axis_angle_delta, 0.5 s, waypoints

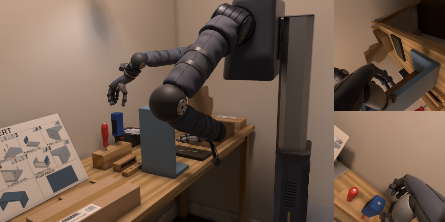R 649 -19 271, 3 7 -100, 100 -4 3, 46, tips 15 16 124, 21 77 126, 5 78 126, -13 77 121, -28 80 109. L 284 98 172, 96 -9 -26, 14 98 16, 15, tips 15 -32 125, 24 -61 125, 6 -62 125, -10 -40 66, -22 -39 60. Base. Camera -181 1201 569, 42 -88 -23, -91 -42 -4

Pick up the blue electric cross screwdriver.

right position: 0.5 0.8 -0.8; rotation: -0.58 0.25 -0.77 5.7; gripper: 4.7; thumb: 0.0 -0.1 0.0; index: 0.0 0.1 0.0; middle: 0.0 0.0 0.0; little: 0.0 0.0 0.0
left position: 0.0 0.1 0.0; rotation: -0.03 0.96 -0.29 0.1; gripper: 1.5; thumb: 0.0 0.1 0.0; index: 0.0 0.0 0.0; middle: 0.0 0.0 0.0; little: 0.0 0.0 0.0
base: 0.0 0.0 0.0
